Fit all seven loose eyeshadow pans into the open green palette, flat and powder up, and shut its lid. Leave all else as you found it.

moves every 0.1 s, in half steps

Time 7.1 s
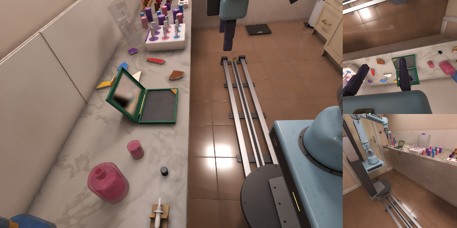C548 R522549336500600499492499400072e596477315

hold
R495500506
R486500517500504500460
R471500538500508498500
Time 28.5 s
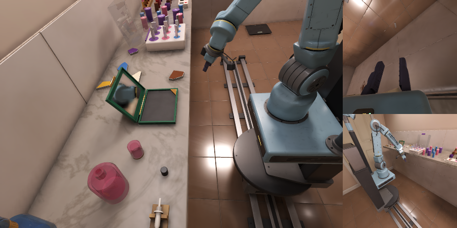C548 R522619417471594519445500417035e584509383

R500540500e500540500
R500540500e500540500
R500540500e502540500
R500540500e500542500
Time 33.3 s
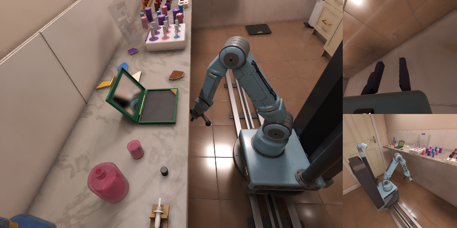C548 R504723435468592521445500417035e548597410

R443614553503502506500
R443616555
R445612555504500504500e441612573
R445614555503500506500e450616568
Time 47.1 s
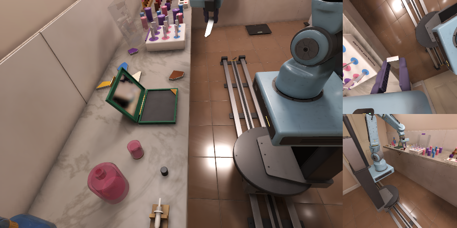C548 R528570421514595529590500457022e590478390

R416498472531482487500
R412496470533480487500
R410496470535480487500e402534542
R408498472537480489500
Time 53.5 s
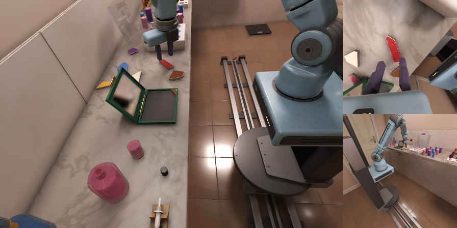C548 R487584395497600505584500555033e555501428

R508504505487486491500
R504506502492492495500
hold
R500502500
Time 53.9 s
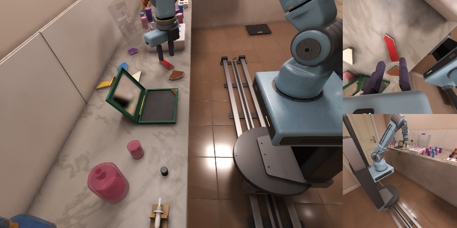C548 R488585395500600500581500559033e555504432

hold
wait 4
R500508498500502500497
R499516494500504500497
R497524494500506500500
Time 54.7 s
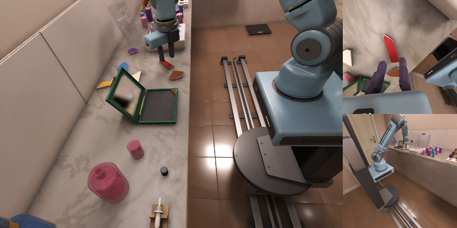C548 R488587395500600500582500558030e554504432

R499528494
R500526496500502500500
R500520498
hold
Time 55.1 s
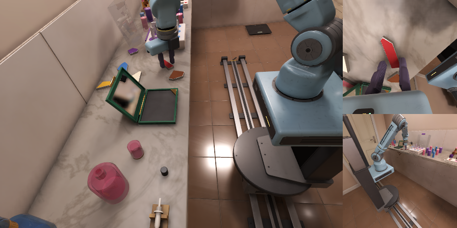C548 R488592394500600500583500556030e552506432

R500504500
hold
R500500500500500500488
hold
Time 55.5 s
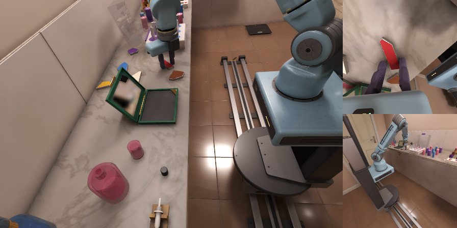C548 R488592394500600500583500556028e551506432

hold
hold
hold
R498500500500500500495
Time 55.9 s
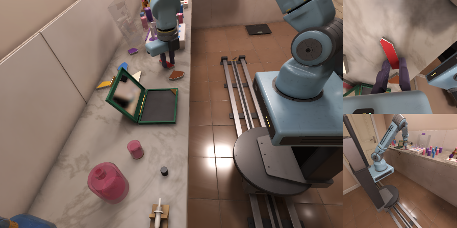C548 R488592394500600500583500556022e551506432

hold
R500500500
hold
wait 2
R500488500e504500504
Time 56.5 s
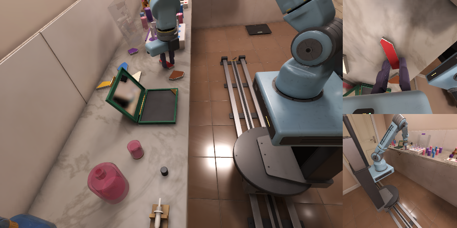C548 R488592394500600500583500556022e551506432

R500474500500502500500
R498458496500510500500
R495448486500522498500
R492460473500542498500
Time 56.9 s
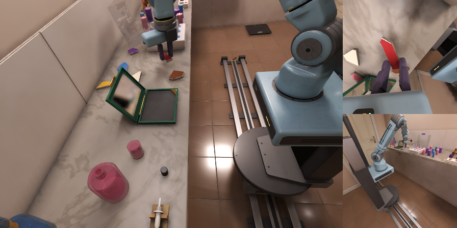C548 R487583392500600500589500545022e554503430

R487480461500562498500
R484494448498576498500
R483500444498582500500e476494458
R483500444500588500500e474496456
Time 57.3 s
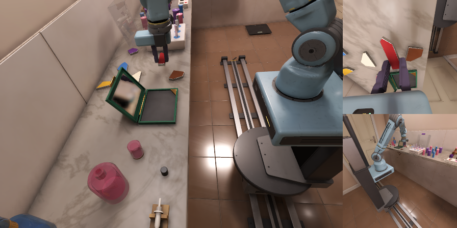C548 R484581381500600500599500488022e550500421

R483500442500590498500
R481500440500588498500
R481500442500588500500
R483502442500590500500
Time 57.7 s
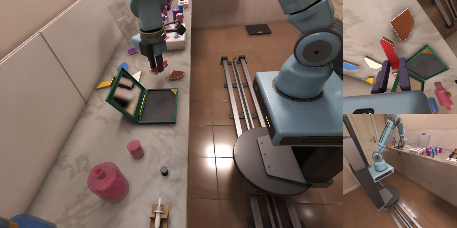C548 R480581368500600500570500429022e545499409

R483502442498590498500e478502454
R481500442498588498500e476506456
R483504448500582498500e480506456
R488514457500570500500e481508462
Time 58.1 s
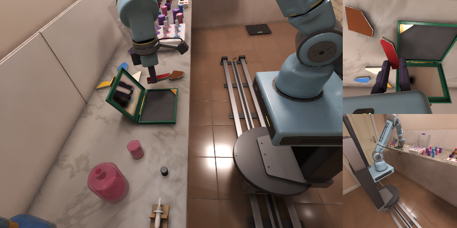C548 R476582356500600500514500401022e540500398

R491524467500552500500
R494526481500532500500
R497522490500514500500
R500512498
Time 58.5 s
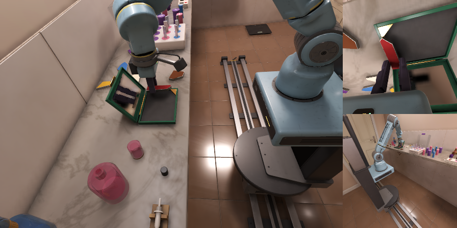C548 R475587352500600500493500400022e537502394

hold
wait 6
R498502498
R496504496500502500500
R498506498
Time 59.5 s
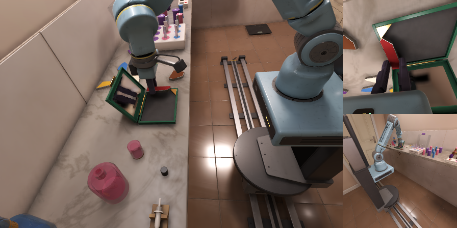C548 R475587352500600500492500400022e536502394

R500506500
R500508500
R500510500
R500510500
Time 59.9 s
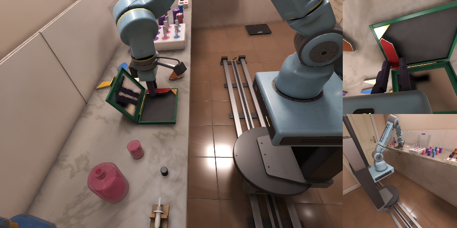C548 R475589352500600500492500400022e535503394

R500506502
R498502504
R497500506
hold
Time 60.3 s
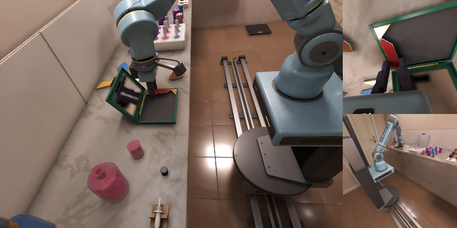C548 R474590353500600500492500400021e535503394

hold
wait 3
R500500502500500500510
R500500502500500500504
hold
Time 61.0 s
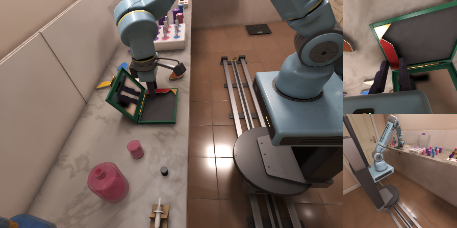C548 R474590353500600500492500400028e535503394

hold
hold
hold
R500488500
R498472498
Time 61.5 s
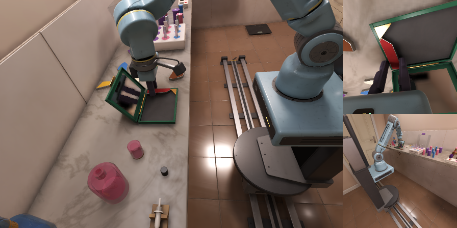C548 R474589353500600500492500400026e535503394

R498448498500498500500
R498428500500492500500
R492416501500478500500
R482416500500462500504
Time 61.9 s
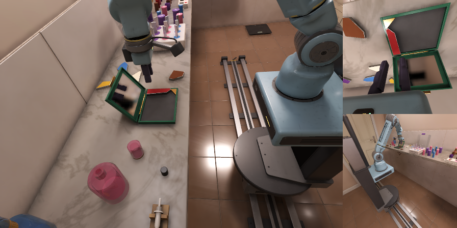C548 R473574353500600500500500400026e540499393

R472430502500442500500e491506507
R468448503500424500500e479518510
R463472505502414500500e469526507
R462490503502412502500
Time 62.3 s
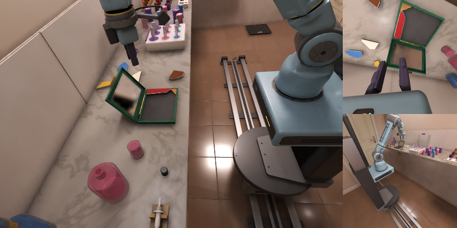C548 R467562353500600500551500414030e536502394

R460500502500410502500
R462502503500410500500
R464502503500412500500
R464502503500414502500
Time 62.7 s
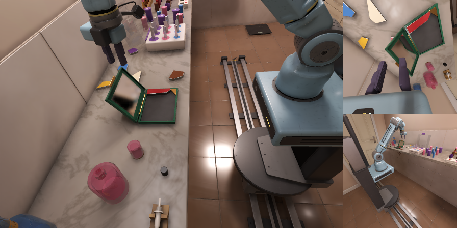C548 R458562353501600500594499465030e529509394

R463502505500414502500e468534497
R466500503502418502500e466538497
R464506503500418502500e468538493
R466514501500418500500e471534487
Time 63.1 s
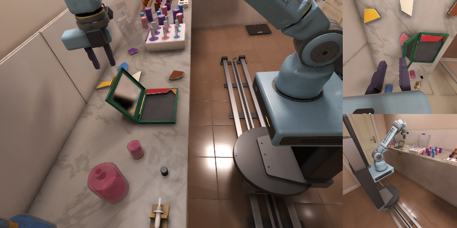C548 R450563354500600500596500528030e522517393

R470534501500430500500e474532494
R478554502500446502500e477532506
R488552501500468502500e485524511
R494536499500486500500e493516509
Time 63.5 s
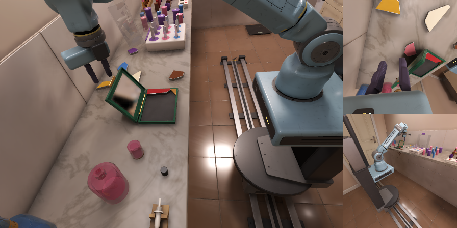C548 R445572354500600500577500564030e517523393

R510516499
R526496498
R547476496500500502500
R559470493
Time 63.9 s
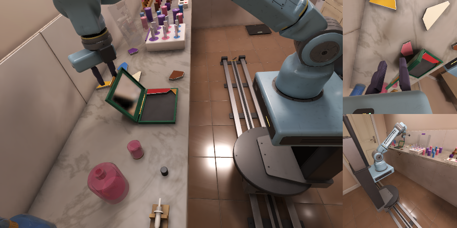C548 R451572353500600500575500566030e520520396

R569472494
R573482494
R571494494e539464532
R563504494
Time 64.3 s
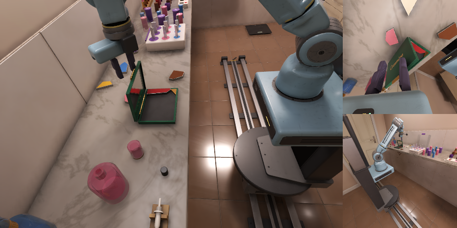C548 R466569352500600501576500565030e530510403

R549510496
R536510497
R520508498
hold
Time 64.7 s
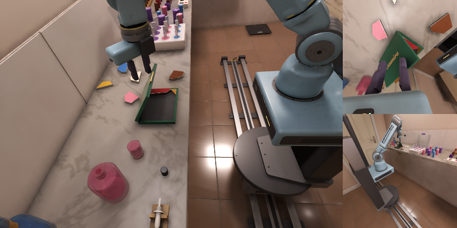C548 R474571352500600501576500565030e534506406

R496498500
R486492501
R488494501
hold
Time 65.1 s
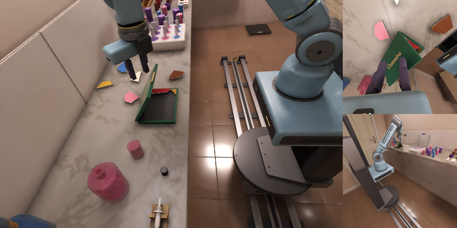C548 R472570352500600500576500565030e533507405

R498500502
hold
R500500500
hold
R498500502498498500521
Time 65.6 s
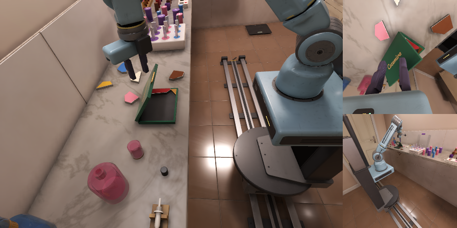C548 R472570352500600500576500565030e533507405

R490502505498496498500
R479510510496494496500
R463526515493492493500
R454542522489490491500
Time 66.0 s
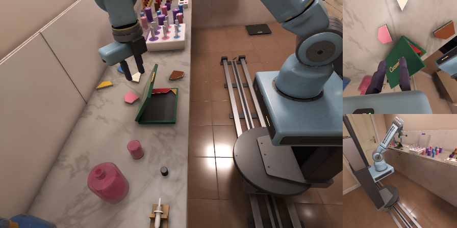C548 R468572354503600497573500569030e529511406

R458558520491490491500
R471560513495492493500
R484546505496494496500e475538510
R494528501
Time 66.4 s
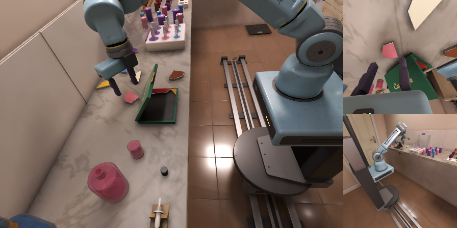C548 R461584357510599492568499573051e522522408

hold
R500502500
hold
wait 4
R500506496500500500497
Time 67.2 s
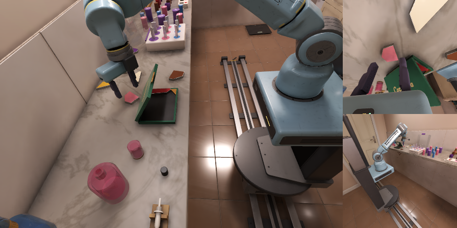C548 R460585357509599492568499573051e521522409

R499514494500500500497
R497520492
R499524494
R498522496
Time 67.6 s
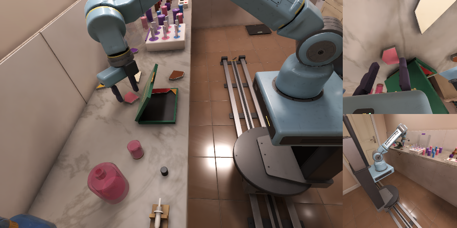C548 R460589356509599492568499573048e520524408

R500516500
R500508500
hold
R500500500500500500488
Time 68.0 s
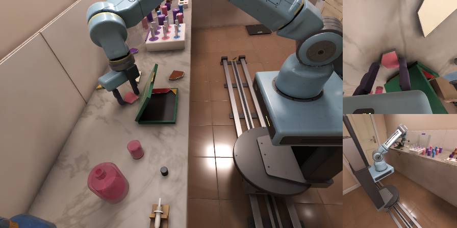C548 R460592356509599492568499573048e519525408

hold
R500500500
hold
hold
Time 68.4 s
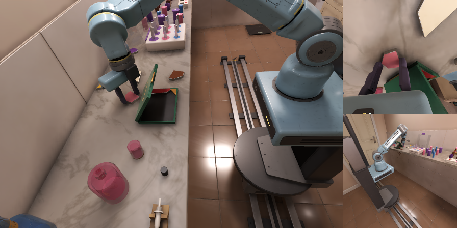C548 R460592356509599492568499573039e519525408

R500500500500500500495
hold
hold
R500490500
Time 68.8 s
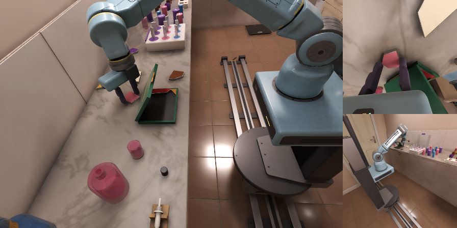C548 R460592356509599492568499573039e519525408

R500474500
R500452500
R502434500
R509422493500508502500e523466488
